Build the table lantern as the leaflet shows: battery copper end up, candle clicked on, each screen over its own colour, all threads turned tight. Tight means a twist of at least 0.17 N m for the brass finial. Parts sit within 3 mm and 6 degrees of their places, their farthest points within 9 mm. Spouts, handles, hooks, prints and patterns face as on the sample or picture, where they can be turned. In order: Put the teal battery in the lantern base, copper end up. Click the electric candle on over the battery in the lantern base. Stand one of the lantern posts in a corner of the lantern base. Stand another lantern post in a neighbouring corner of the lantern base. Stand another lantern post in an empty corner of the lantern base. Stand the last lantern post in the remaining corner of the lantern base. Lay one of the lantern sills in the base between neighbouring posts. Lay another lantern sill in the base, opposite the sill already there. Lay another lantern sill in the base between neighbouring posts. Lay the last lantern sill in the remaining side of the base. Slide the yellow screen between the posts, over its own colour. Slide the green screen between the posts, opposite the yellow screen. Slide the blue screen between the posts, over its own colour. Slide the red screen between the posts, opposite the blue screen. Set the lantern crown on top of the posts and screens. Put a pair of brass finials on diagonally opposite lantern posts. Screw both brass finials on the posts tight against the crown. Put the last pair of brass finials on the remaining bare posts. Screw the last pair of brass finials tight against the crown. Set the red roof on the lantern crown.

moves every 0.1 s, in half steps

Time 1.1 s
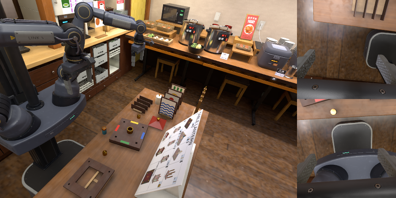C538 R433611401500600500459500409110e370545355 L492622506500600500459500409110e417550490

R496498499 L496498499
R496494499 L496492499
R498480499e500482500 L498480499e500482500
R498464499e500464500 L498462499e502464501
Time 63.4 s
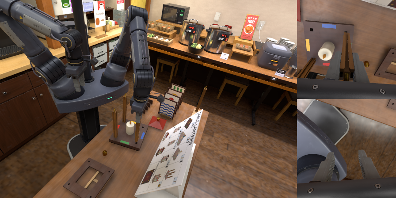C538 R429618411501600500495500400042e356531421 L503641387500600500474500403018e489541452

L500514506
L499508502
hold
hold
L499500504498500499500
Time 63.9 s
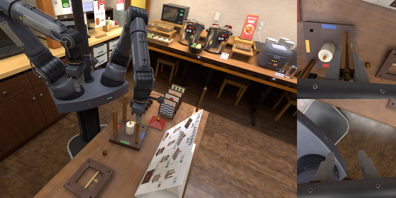C538 R429618411501600500495500400042e356531421 L503643388500600500474500403018e489542452

L499504504
L499508502
L499512502
L499518502
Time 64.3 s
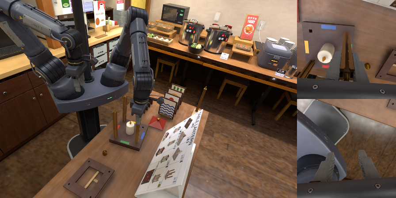C538 R429618411501600500495500400042e356531421 L503645388500600500474500403018e490542452

L499520502
L499526502
L499530502
L499530502
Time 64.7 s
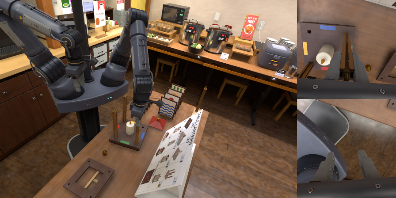C538 R429618411501600500495500400042e357531420 L503648388500600500474500403018e490544450

L499528502
L499526504
hold
hold
L499520504
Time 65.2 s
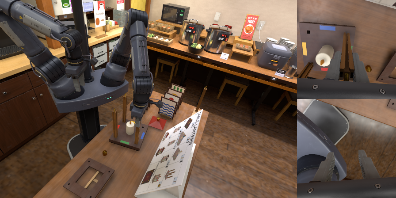C538 R429618411501600500495500400042e357531420 L503649388500600500474500403018e490544449

L499514504
L499508502
L499502502500500500513
hold
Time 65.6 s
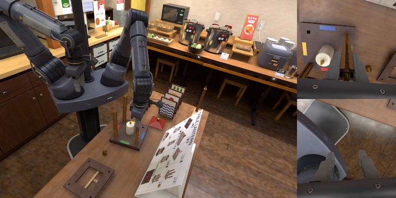C538 R429619411501600500495500400042e357531420 L503649388500600500474500403018e490544449

L499500504
hold
hold
L499496502
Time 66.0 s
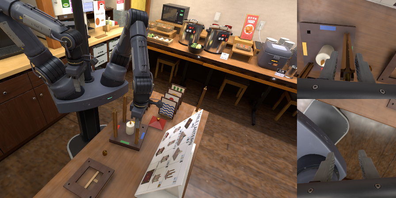C538 R429618411501600500495500400042e356531421 L503649388500600500474500403031e490544449

L499494502
L499478502
L499460502
L499442502
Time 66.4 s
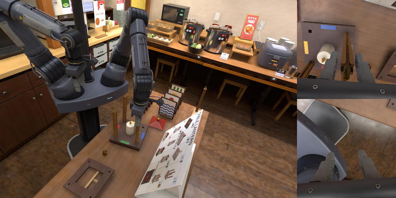C538 R429618411501600500495500400042e356531421 L503645388500600500474500403031e489542452

L499434502
L499432502
L503438505
L518450518500502500500
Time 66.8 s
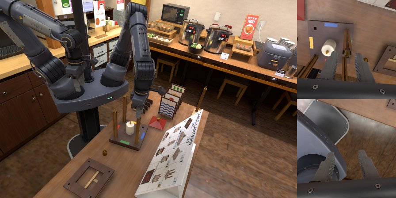C538 R429618411501600500495500400042e356531421 L504631388500600500474500403031e488538457

L536464533
L560476553500504500500
L575484565500504500500
L583488574500504500500
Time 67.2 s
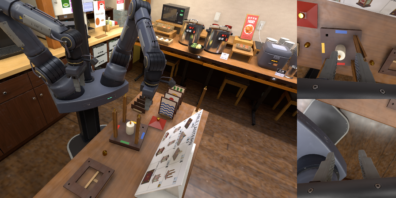C538 R429618411501600500495500400042e356531421 L515625398500600499472499404031e492535466

L585492574500504500500
L587496575500506500500
L585498574
L587500575501504498500
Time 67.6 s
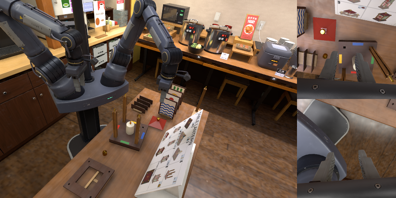C538 R429618411501600500495500400042e356531421 L534624413500600499468499405031e498535476

L587500575501506498500
L583500572
L583500572500504500500
L585500574500504500500
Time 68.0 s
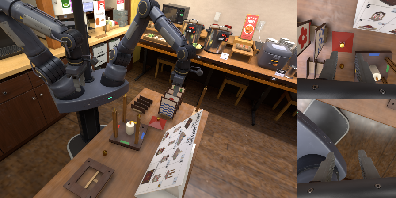C538 R429618411501600500495500400042e356531421 L552625428500600499465499406031e503536482

L586500577502506501500
L585498574
L583500572501504498500
L583500572501504498500
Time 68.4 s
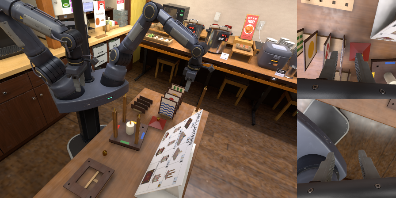C538 R429618411501600500495500400042e356531421 L571625444500600500462500408031e509539484

L585498574500506500500
L585498574500506500500
L585500574501504498500
L581500571501504498500
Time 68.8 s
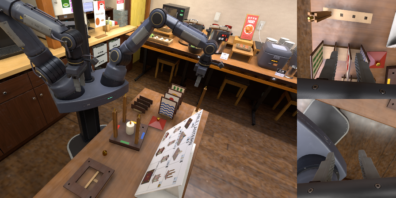C538 R429618411501600500495500400042e356531421 L590625459499600500458500409031e519546485

L575498565501504498500
L556498550
L538498534500502500500
L518498516
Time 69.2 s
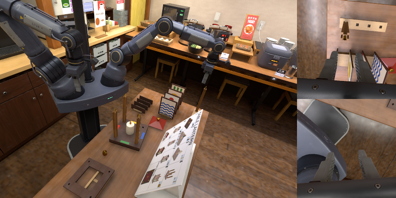C538 R429618411501600500495500400042e356531421 L603625470499600500456500410031e527554486

hold
L498498501501500498500
hold
hold
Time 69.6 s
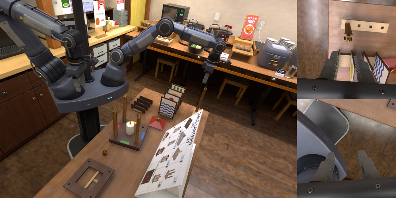C538 R429618411501600500495500400042e356531421 L604625471500600500456500410031e528554486

hold
hold
L494496498
L495496496
hold
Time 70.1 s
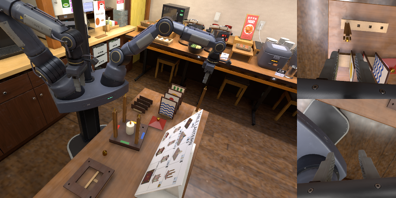C538 R429618411501600500495500400042e356531421 L603625471500600500456500410031e527554486

hold
hold
L510510495
L520522489
L520536489
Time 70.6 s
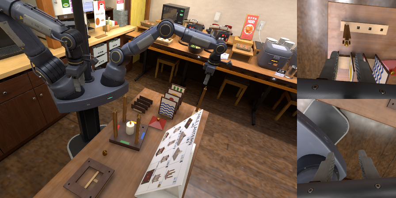C538 R429618411501600500495500400042e356531421 L606627469500600500456500410031e530557485

L512542495
L504550499
L498554499
L498556499
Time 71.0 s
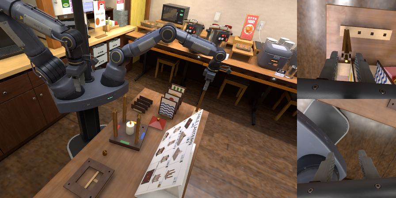C538 R429618411501600500495500400042e356531421 L608638468500600500456500410031e533561484

L498552501
L498548501
L496540501498502499469
L498520499
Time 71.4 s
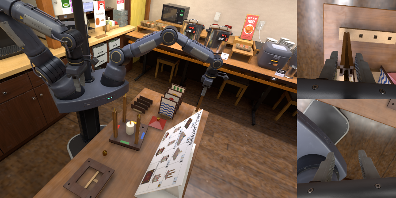C538 R429618411501600500495500400042e356531421 L608649468500600500456500410031e535564483

L498506499500500500500
L498496499
hold
hold
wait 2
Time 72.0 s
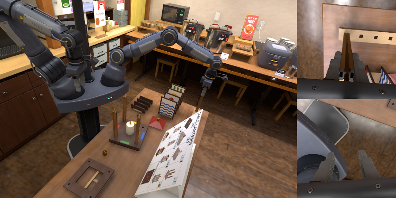C538 R429618411501600500495500400042e356531421 L608649468500600500456500410018e535565483

L498494499
L498480501
L496462501
L494450498
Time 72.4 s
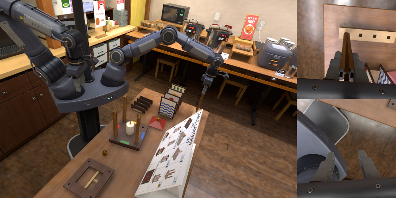C538 R429618411501600500495500400042e356531421 L608644468500600500455500410018e534563484

L491448495500498500500
L474456482
L452466465500496500500
L430478448500496500500
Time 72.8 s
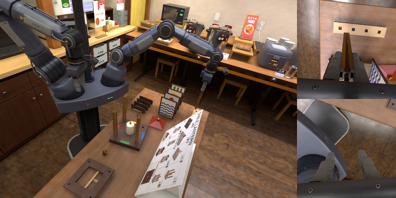C538 R429618411501600500495500400042e356531421 L601636463500600500458500409018e529557483

L416486436500496500500
L408494430500494500500
L411498433500494500500
L411500433500494500500
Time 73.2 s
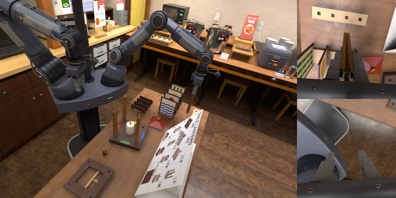C538 R429618411501600500495500400042e356531421 L582636449500600500461500408018e519546481

L411502433
L408502436500496500500
L404502437499494502500
L405502441499494502500
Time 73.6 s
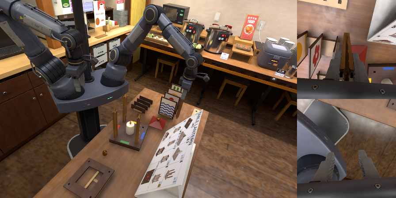C538 R429618411501600500495500400042e357531420 L563637435500600500465500406018e510541478

L403502445500494500500
L400500448
L399500452500496500500
L396502455499494502500
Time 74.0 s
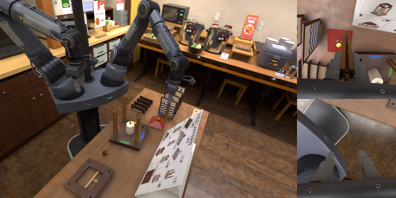C538 R429618411501600500495500400042e356531421 L541637424500600500468500405018e502536477

L395500459499494502500
L394500463500494500500
L393500467500496500500
L398498472499496502500
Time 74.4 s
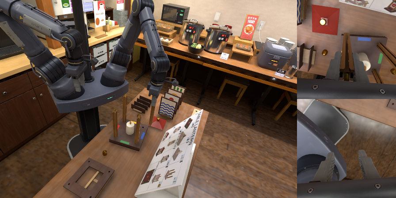C538 R429618411501600500495500400042e357531420 L519638416500600500472500404018e495534475

L405498475499496502500
L424498482500496500500
L448500491
L474498497
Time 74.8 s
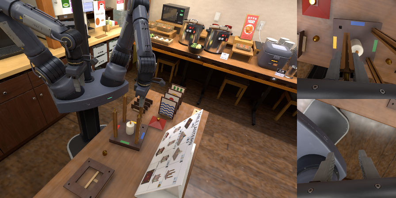C538 R429618411501600500495500400042e357531420 L505638413500600500474500403018e489532473

hold
hold
hold
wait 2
L501500504
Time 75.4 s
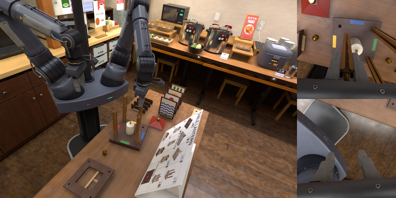C538 R429618411501600500495500400042e357531420 L505637413500600500474500403018e489532473

hold
hold
hold
L509504511
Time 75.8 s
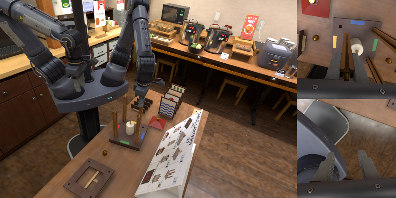C538 R429618411501600500495500400042e357531420 L505638413500600500474500403018e489532473

L522508519
L527512522
L525514522
L518516518
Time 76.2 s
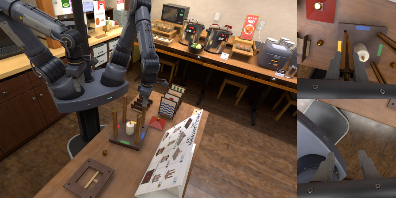C538 R429618411501600500495500400042e357531420 L511641417500600500474500403018e491532474

L508516509
L501510504
hold
hold
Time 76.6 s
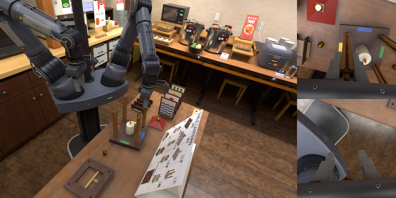C538 R429618411501600500495500400042e357531420 L511643418500600500474500403018e492533474

L499500502498500499500
L500504500
L499508502
L498512501
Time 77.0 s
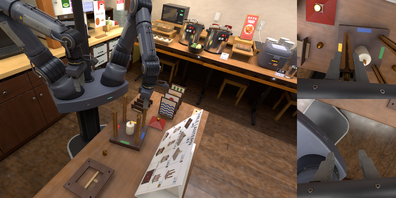C538 R429618411501600500495500400042e357531420 L511644418500600500474500403018e492533473

L498518501
L499520502
L499522502
L499528502
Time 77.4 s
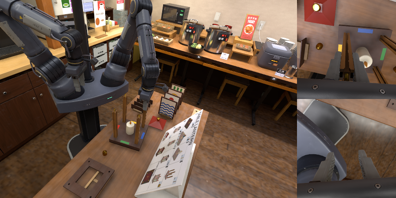C538 R429618411501600500495500400042e357531420 L511648418500600500474500403018e493534471

L499530502
L499528502
L499524502
hold
hold
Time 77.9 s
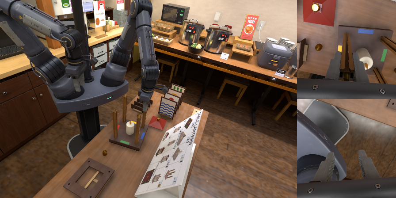C538 R429618411501600500495500400042e357531420 L511649418500600500474500403018e493535469

L499518502
L499514502
L499508502
L499504502498500501513
